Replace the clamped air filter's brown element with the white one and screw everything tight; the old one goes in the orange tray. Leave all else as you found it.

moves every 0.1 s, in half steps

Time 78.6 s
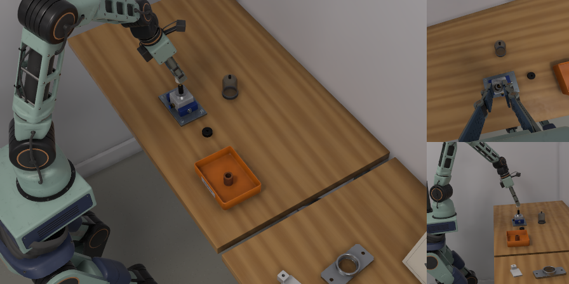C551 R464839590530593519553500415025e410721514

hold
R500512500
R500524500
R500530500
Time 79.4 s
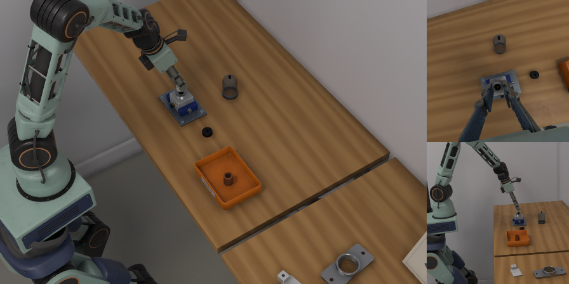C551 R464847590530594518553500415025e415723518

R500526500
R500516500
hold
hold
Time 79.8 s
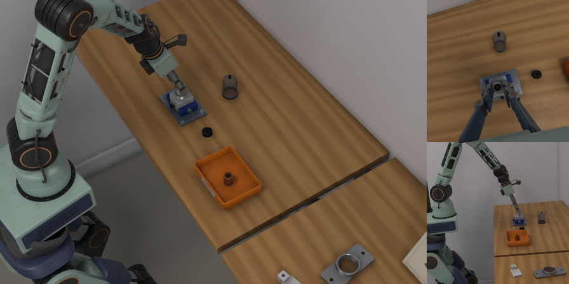C551 R464851590530593519553500415025e416724520

R500504500500500500519
hold
hold
hold
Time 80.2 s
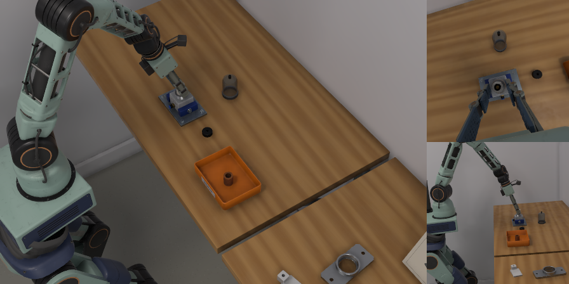C551 R464852590530593519553500415044e417724520

hold
hold
R500484500
R500456500
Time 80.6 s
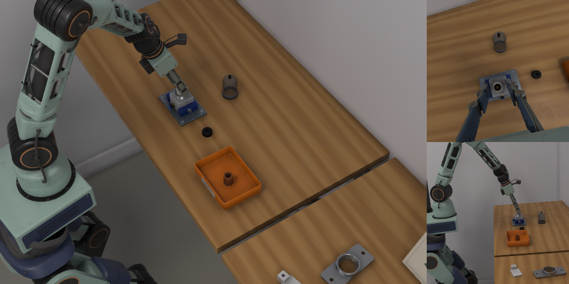C551 R464849590530593519553500415044e416724519

R506442491499502503508
R516448477496504508500
R531468460493506514500
R546492440492510520500e538510467
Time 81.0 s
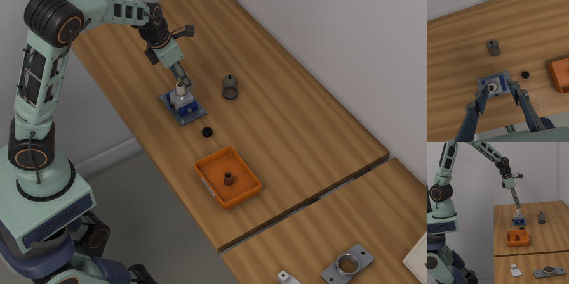C551 R468840585526595515550500414052e413722513

R553520428491512523500
R551548429490512524500
R545564441487512523500
R539572450487512521500
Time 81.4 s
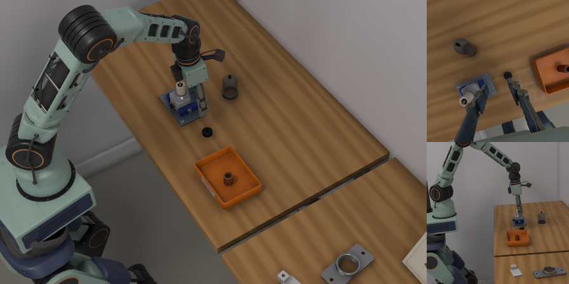C551 R479848570509599506542502409052e429729508

R530568458490510517500
R522552468492506510500
R515530480495504503500
R506512491
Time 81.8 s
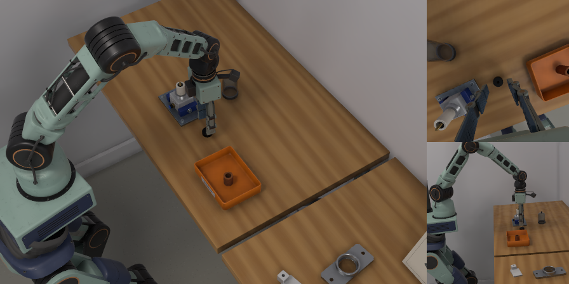C551 R484860563500600500537500407052e440737508

R501502497
hold
hold
R500518500500500500492
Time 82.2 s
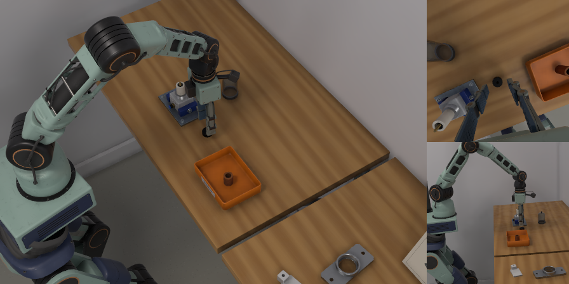C551 R484860562500600500537500407052e440737508

R500536500
R501540502
R498530501
R500516500
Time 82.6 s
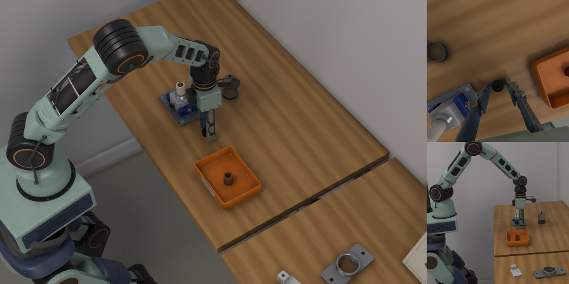C551 R484868562500600500537500407044e444740510

hold
R500500500
R500500500500500500460
R500500500500500500460
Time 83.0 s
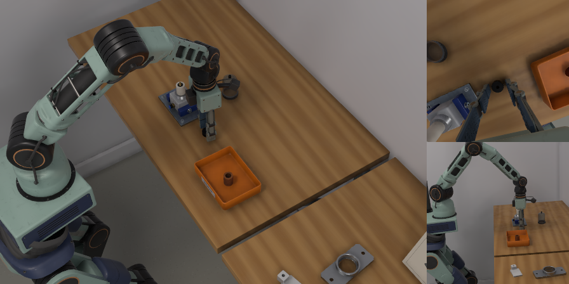C551 R484868562500600500536500407039e444740510

R500500500500500500460
R498500501500500500466
hold
R500500500
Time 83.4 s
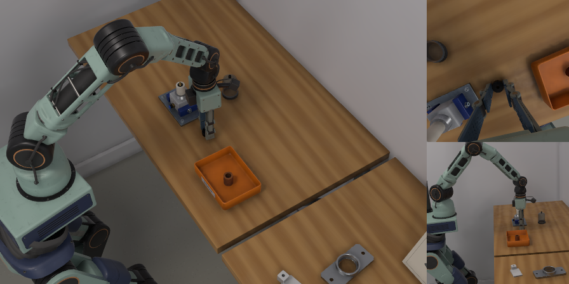C551 R484868563500600500536500407030e444740510

hold
hold
R500492500
R498480501500498500500
R492454510500490500500
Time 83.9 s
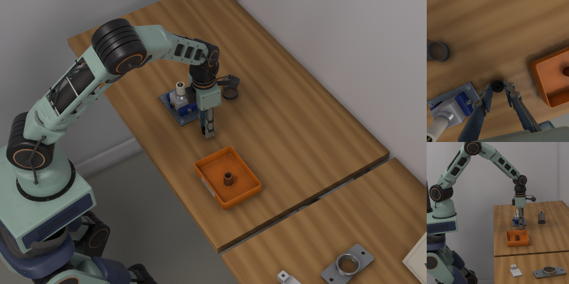C551 R484866563500600500537500407030e443739510

R484430523500482500500
R475422538500474500500
R467424551501468502500
R461426557499464503500
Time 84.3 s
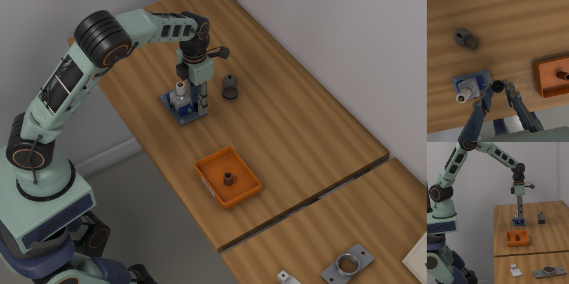C551 R478848572501600500557500418030e436733509

R458434560499466503500
R458458562500470500500
R458480562500474500500
R463498556500480500500
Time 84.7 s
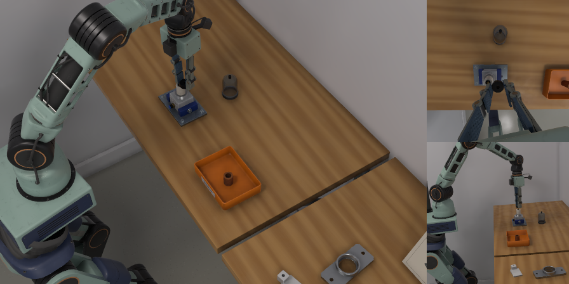C551 R468840586500600500573499432030e433732514

R471506543501486502500
R484506526
hold
hold
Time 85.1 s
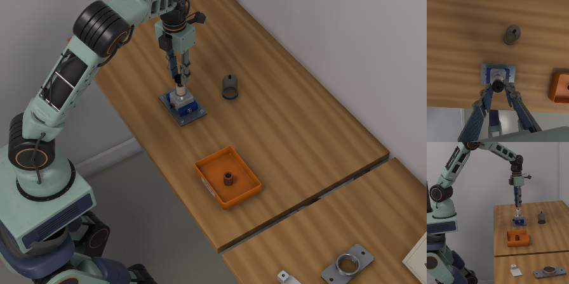C551 R465841590500600500576500435030e434733517

R500500500
hold
R500506500
R500510500
R500512500
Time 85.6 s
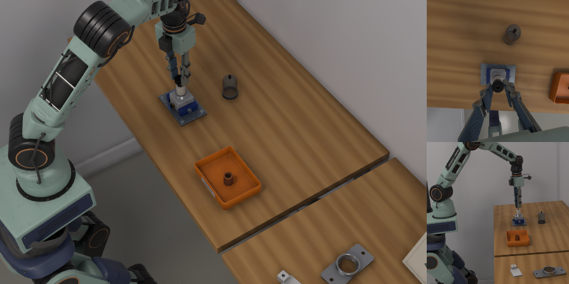C551 R465842590500600500576500435030e435734517

R500512500
R500512500
R500512500
hold
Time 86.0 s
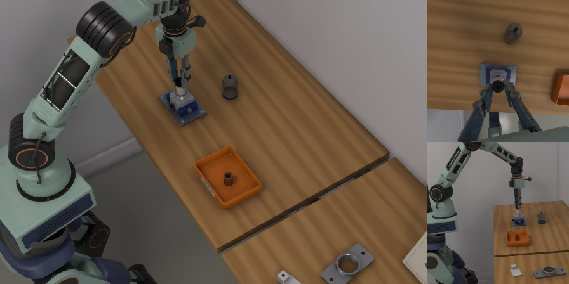C551 R465844590500600500576500435030e436734518

R500504500
R500504500500498500500
hold
R500504500500500500500
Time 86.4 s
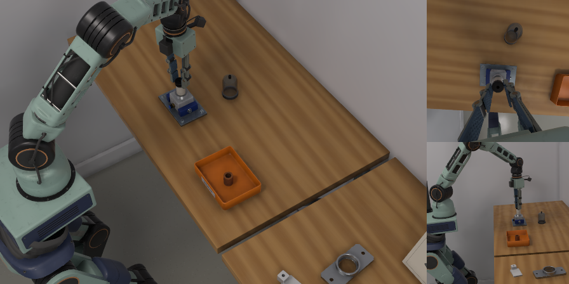C551 R465844590500600500577500436030e436734518

R500504500500506500500
R500504500500530500500
R500504500500558500500
R500504500499582498500
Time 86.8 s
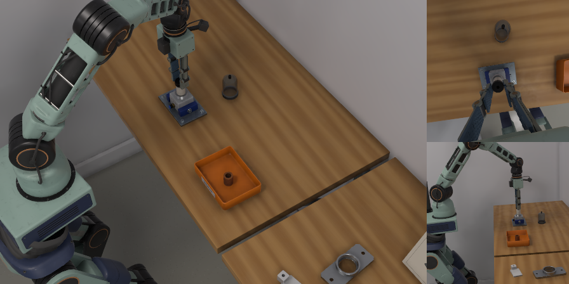C551 R465844590500600500554500416030e434734519

R500504500499600498500
R500504500499610498500
R500504500499610498500
R500504500499610498500
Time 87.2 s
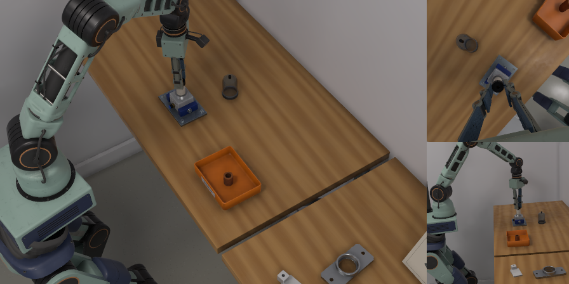C551 R465844590500600500476500403030e429731523

R500504500499612498500
R498504501498610501500
R498504501498610501500
R498504501499610498500
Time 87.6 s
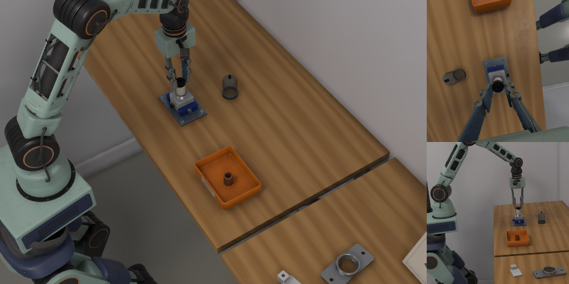C551 R465844590500600500418500443030e424729527

R500502500500612500500
R500502500500610500500
R498502501500610500500
R498502501498610501500
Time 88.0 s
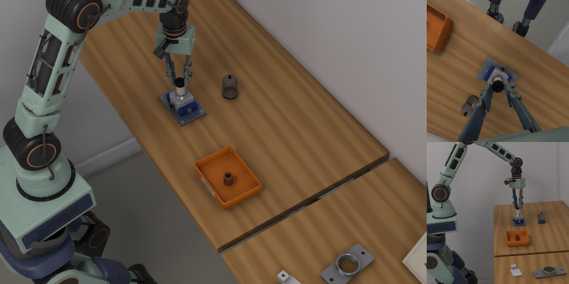C551 R465844590500600500403500523030e419728531

R498502501498610501500
R500502500500610500500
R500502500499608498500
R500502500499610498500
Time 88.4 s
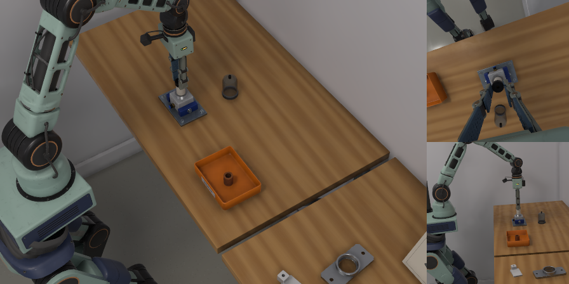C551 R465845590500600500452500588030e416728534

R500502500499610498500
R500502500499608498500
R500502500499608498500
R500502500498610501500
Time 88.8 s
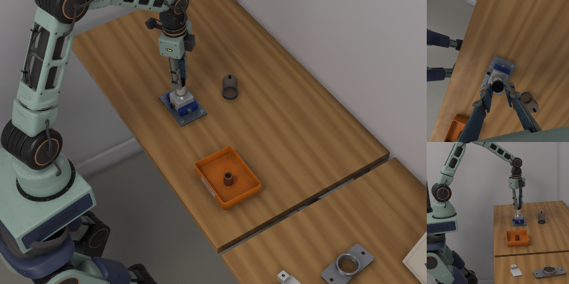C551 R465845590500600500543499590030e412728537

R500502500498610501500
R500502500497610499500
R498502501497608499500
R500502500498610501500
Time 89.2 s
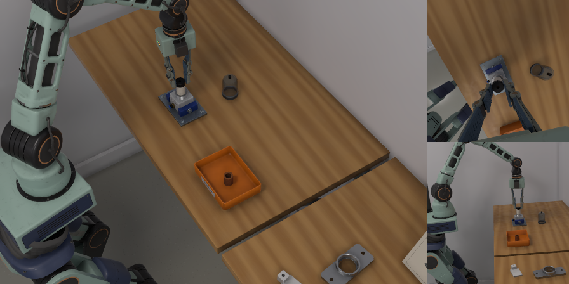C551 R465845590500600500596500529030e408728541

R500502500500608500500
R500502500500608500500e489504512
R498502501498606501500
R498502501498592501500
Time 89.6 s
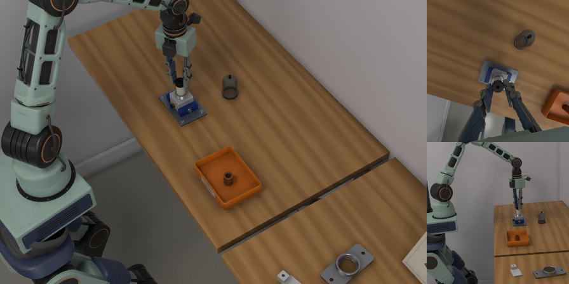C551 R465845590500600500587500450030e405729544

R498502501500570500500
R498502501500538500500
hold
R498502501500502500500
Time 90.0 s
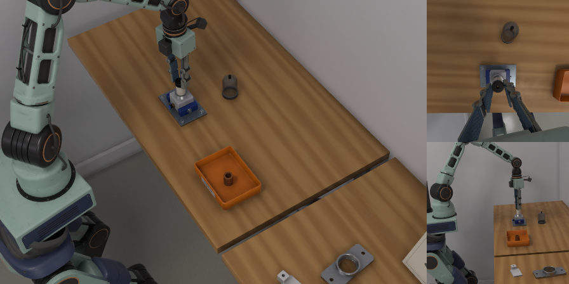C551 R465845590500600500572500431030e404730546

hold
hold
R498502501500498500512
hold
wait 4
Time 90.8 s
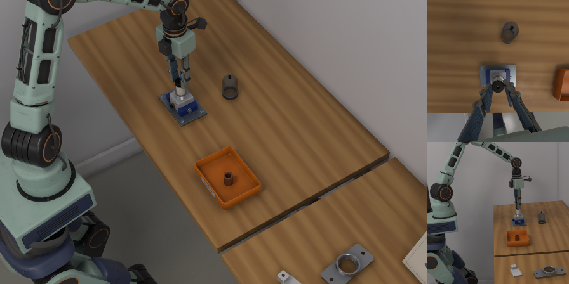C551 R465845590500600500572500430033e404730546

R500500500
hold
R500500500500496500500
R500500500500472500500
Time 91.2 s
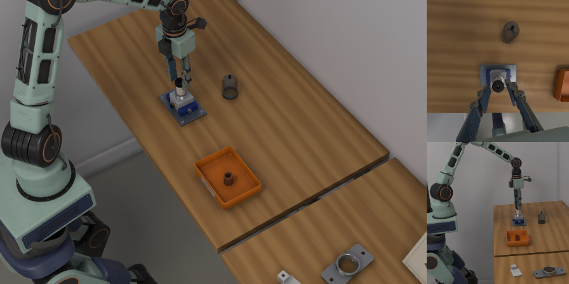C551 R465845590500600500573500431042e404730546

R502500499500442500500
R502498499500416500500
R500500500500400500500
R500500500500392500500
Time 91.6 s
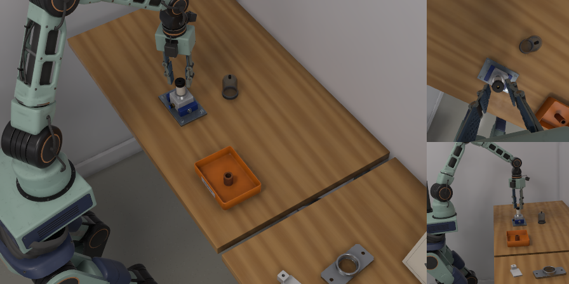C551 R465845590500600500599500484042e406729543

R500500500501392502500
R500500500501390502500
R500500500500390500500
R500500500500390500500
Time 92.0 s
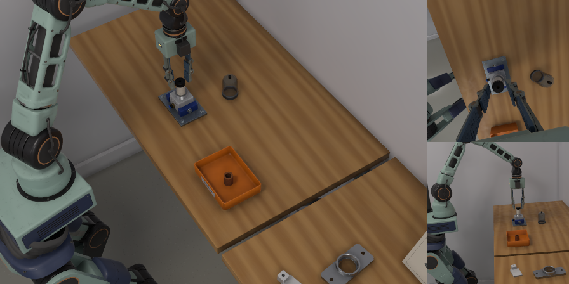C551 R465845590500600500579500562042e410728540

R500500500501390502500
R500500500501392502500
R500500500500392500500
R500500500500392500500
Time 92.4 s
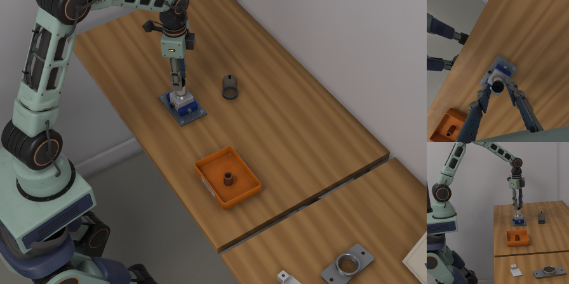C551 R465845590500600500517500599042e413728536

R500500500501392502500
R500500500501390502500
R500500500500390500500
R500500500500390500500
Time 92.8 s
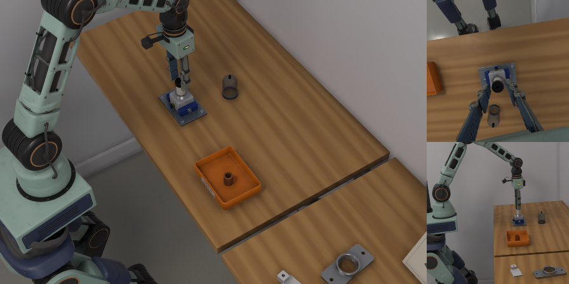C551 R465845590500600500431500572042e417728533

R500500500500392500500
R502500499500392500500
R500500500501392502500
R500500500501392502500
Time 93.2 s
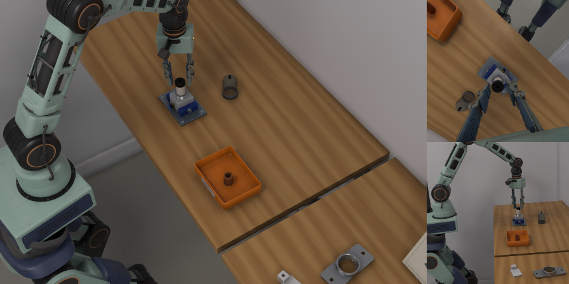C551 R465845590500600500400500507042e420729530

R500500500500392500500e524506482
R500500500500390500500
R500500500500392500500
R500500500500392500500
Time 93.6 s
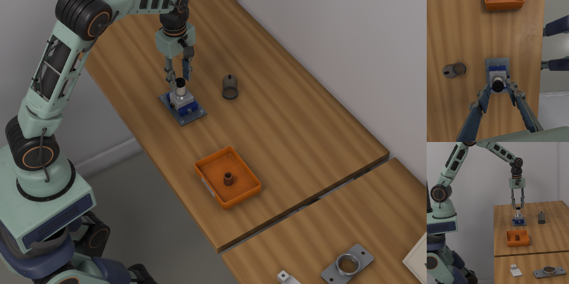C551 R465845590500600500435500424042e425730526

R499500498500390500500
R500500500501392502500
R500500500499390503500
R500500500500390500500
